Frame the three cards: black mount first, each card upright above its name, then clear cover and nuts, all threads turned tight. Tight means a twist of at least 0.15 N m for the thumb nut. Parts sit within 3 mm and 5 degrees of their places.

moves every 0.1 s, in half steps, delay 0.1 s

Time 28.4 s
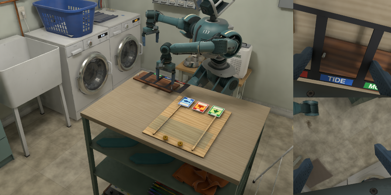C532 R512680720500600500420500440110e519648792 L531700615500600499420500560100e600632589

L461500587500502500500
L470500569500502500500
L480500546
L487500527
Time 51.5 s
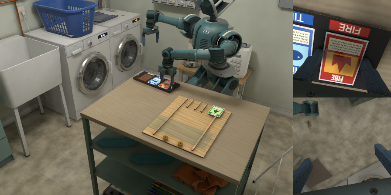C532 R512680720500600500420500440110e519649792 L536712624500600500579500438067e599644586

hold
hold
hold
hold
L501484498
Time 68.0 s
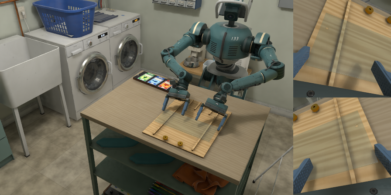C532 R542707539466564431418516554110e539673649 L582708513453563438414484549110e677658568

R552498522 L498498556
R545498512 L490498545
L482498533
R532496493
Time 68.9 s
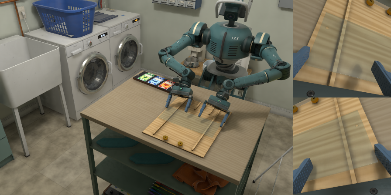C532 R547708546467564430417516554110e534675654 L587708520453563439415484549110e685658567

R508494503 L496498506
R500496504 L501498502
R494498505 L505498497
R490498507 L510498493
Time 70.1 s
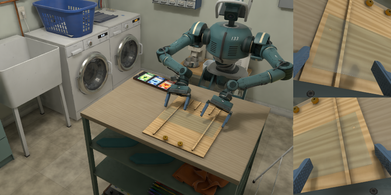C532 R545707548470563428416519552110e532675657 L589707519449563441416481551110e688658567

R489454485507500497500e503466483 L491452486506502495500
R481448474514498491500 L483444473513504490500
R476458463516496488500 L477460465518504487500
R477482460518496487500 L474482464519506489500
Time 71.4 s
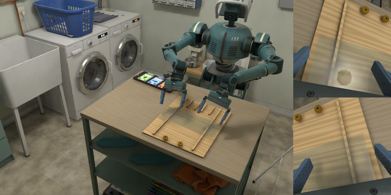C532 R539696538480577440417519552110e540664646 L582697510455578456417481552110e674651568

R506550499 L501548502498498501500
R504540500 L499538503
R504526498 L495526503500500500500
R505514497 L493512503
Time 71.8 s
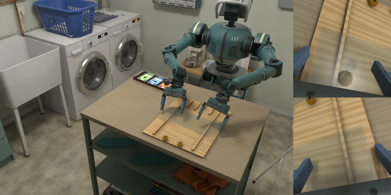C532 R539706538480577440417519552110e541669646 L582707510455577455416481552110e674655568

R507504497 L494504505
R508498494 L492500506
R510498493 L490498507
R514500491 L486498509
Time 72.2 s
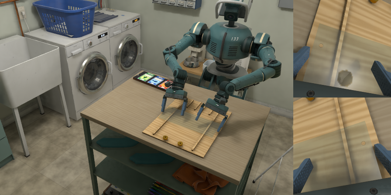C532 R541708537480577440417519552110e542670645 L581708511455577455416481552110e672656568

R520498491499498498500 L482498513
R523498489 L478498515
R527498487 L476496516
L475496518
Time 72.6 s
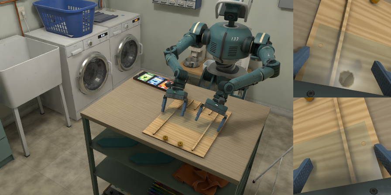C532 R541708536478578441417517553110e543669644 L581709511457578454415483550110e671656569

hold
hold
hold
R528484489 L476484520
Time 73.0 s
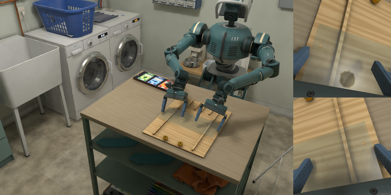C532 R541708536477578442417516554110e544669643 L581709511458578453415484550110e670656569

R527472492 L474472524
R524460504 L468460540
R519456522495494494500 L461456558
R514462544495492494500 L453466582503504507500
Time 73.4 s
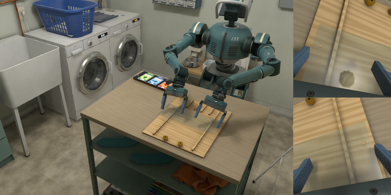C532 R540703539476578442417515554110e542667644 L580703513459578453415485550110e671653569

R509476560 L448480600e486474504
R505488571494492492500 L444488611503504507500
R504492573494490492500 L444492615
R503494576 L443496618506504508500
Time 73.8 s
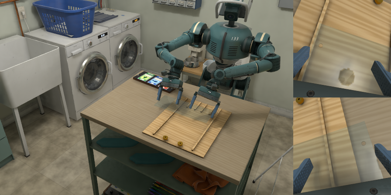C532 R534700555477578442417515553110e529667658 L574700530460578451413486548110e670647569

R505496575494490492500 L445496617
R504496573 L445494617
R504496573 L446494619505506511500
R505496575496490491500 L445494617505504511500
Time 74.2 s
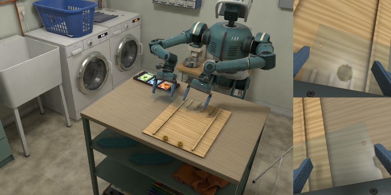C532 R527700575477578441416515552110e519668676 L568700550461578451413486547110e664646571

R505496575 L445494617e447492523
R505498575493490490500 L445494617506506508500e442492527
R506496573493490490500 L448494618506504508500e441498530
R506496573 L448494618e443498534
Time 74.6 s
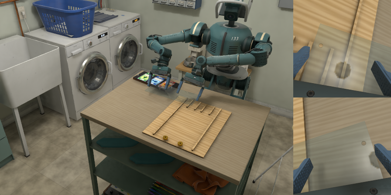C532 R521700594478578441415515551110e514667697 L561700569462578450412487545110e654643576

R506498573496490491500 L447494616505506511500
R507498570495488489500 L449494613
R509496562493488490500 L450494605507504510500
R513498551 L455494592
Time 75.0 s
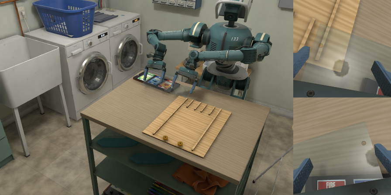C532 R514700613479578441414514549110e514664718 L555700589463578449411487544110e642643583

R517500536 L460496579
R523498520 L465494561506506513500
R528498507 L470494548
R532498493 L475494536
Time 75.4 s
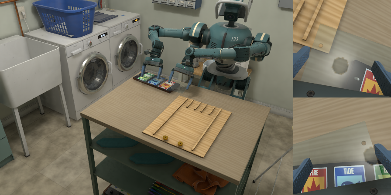C532 R511700623479578441414514549110e518660731 L551701600463578449411486544110e635643589

R535500486
hold
L477494522
hold
B500500499
B500500497
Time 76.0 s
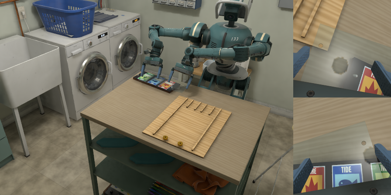C532 R510700624479578441414514549110e518660732 L551701601463578449411486544110e634643590

B500500494
B500500492
B500500490
B500500489
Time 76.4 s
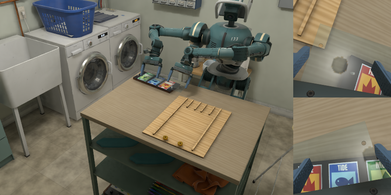C532 R509700627478578441415514551110e519660734 L550701603462578450412486545110e633643590

B500500487
B500499486
B500499485
B500500484
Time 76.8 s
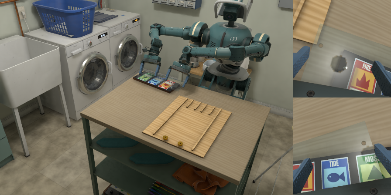C532 R507700633475578442417514554110e521660739 L546701607460578451414486549110e629643591

B500500483
B500500483
B500500483
B500500484
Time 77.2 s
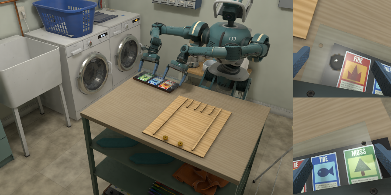C532 R504700640473578444420514558110e524660746 L542701612458578454416486553110e624643592

B500500485
B500500486
B500500487
B500500488
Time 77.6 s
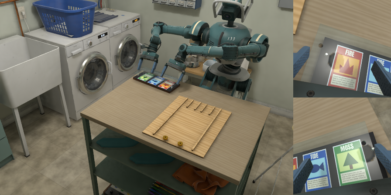C532 R502700647470578445423514562110e527660751 L539701617456578456419486557110e619643593

B500500490
B500500492
B500499495
B500499497
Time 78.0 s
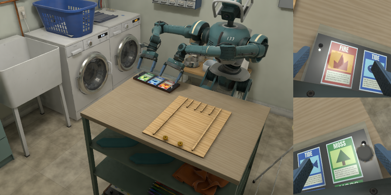C532 R501700651468578446424514564110e529660755 L537701620454578457421486559110e617643594

hold
hold
hold
hold
R529506476491490492500 L483498525509504508500
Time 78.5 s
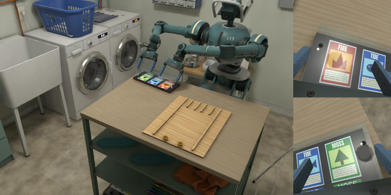C532 R501700651468578446425514564110e529660756 L537701620454578457421486560110e616643594

R528512474491488492500 L487504522
R527516473493488490500 L488510521507502510500
R525518474 L490510517
R525516477493490490500 L490508517
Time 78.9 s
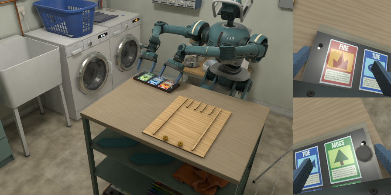C532 R501702650470578445423514562110e529660756 L537702620455578456420486558110e616644594

R525510479 L490504517506502508500
R523504481 L489500518
hold
R524500482
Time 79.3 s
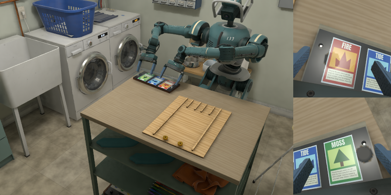C532 R501705650472578444422515561110e529661755 L538704620455578456419485557110e616645594

hold
R525500484494494495500
R525500484492494496500 L486496518504504509500
R524500485489494495500 L487496519503504510500
R524500482489492495500 L487496519501506512500
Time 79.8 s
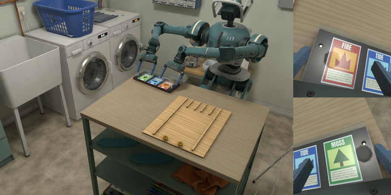C532 R501705650471577444422515561110e529661755 L538704620454577456419485557110e616645594

R524500482490492497500 L487494519
L487494519503504508500
hold
hold
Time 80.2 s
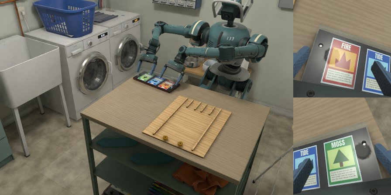C532 R501705650470575441421515560110e530660757 L538704620453575454419485557110e615645595

L487496517506506508500
hold
hold
R524498485491496494500 L487496519503506508500
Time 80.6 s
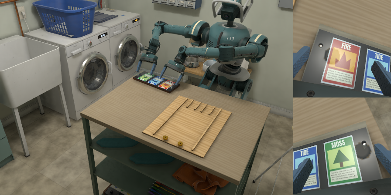C532 R501705650470575441421515560110e530660757 L538704620453575454420485557110e615645595

R527496485490496497500 L487496519500506510500
R527496485489494498500 L489496518501506512500
R527496485 L489496518503506510500
R525498484492494496500
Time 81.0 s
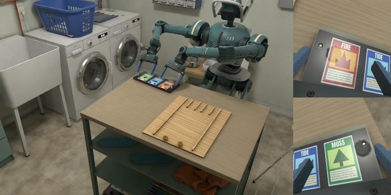C532 R501705650468573440421515560110e530660758 L538705621451573452420485558110e615645595

L486496518503506508500
hold
hold
R524500482
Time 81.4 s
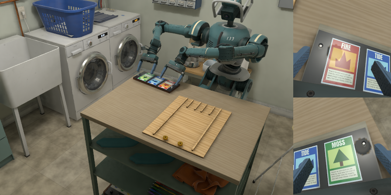C532 R501705650467572439421515560110e531659759 L538705621450572451421485559110e615645595

R523502481 L489496518505504506500
R523504481 L489500518
R523506483 L487502519
R524508485 L486504518
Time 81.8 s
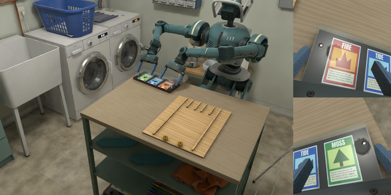C532 R501706650467572439421515560110e531660758 L538705621451572451420485558110e615645595

R523506483 L486504518
R524506482 L487502517
L489502518
R525504484
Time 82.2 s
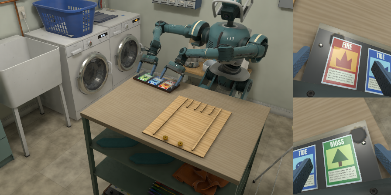C532 R501707650467572439421515560110e531660758 L538706621450571451420485558110e615646596

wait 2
R523500483 L487496517
R523496483 L487492517
R524490482 L487488517
R524486482494494492500 L487484517
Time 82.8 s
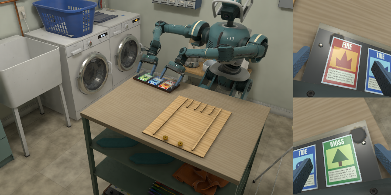C532 R501707650467572439421515560110e531660758 L538706621451572451420485558110e615646596

R523488483 L487486517
R523490483 L486488518
hold
hold
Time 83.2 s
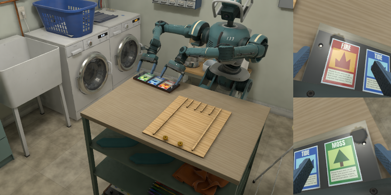C532 R501705650468572439421515560110e531660758 L538704621451572451420485558110e615645595

hold
R524500482496494491500 L487496517509506506500
R523502481497494490500 L486498518510504503500
R522502479500492490500 L486500518511504502500
R521504482502492489500 L486500518511504502500
